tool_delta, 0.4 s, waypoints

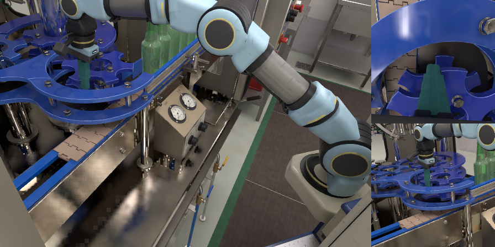R -257 462 694, -9 100 4, -89 -9 44, 0. Camera 1561, 6 64 76, 100 -10 0

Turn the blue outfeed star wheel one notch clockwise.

R504515504495503507501
